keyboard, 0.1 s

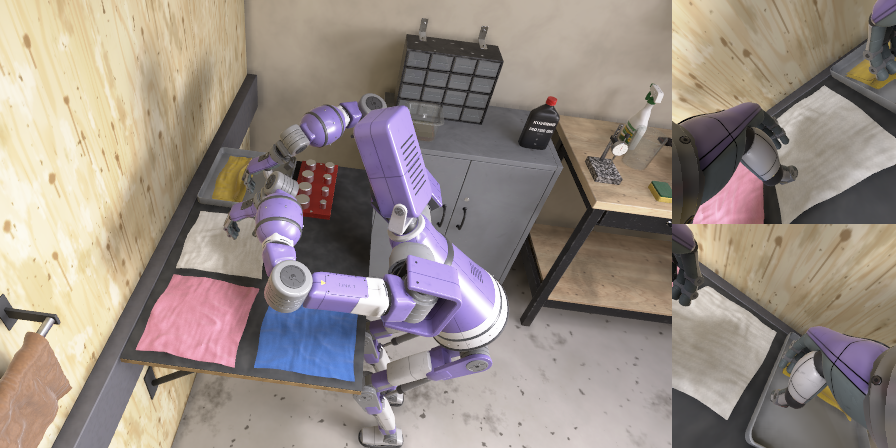R -156 977 1167, 0 100 0, -100 0 10, 37, tips 15 21 125, 21 73 126, 4 73 126, -12 73 122. L -175 978 976, -1 100 0, 100 1 -10, 37, tips 15 -21 124, 21 -72 126, 4 -72 125, -12 -73 121. Base. Camera 1980, 6 69 72, 100 -9 0

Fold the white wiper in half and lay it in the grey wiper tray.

R> x1 L> x1 B 0 10 0.0
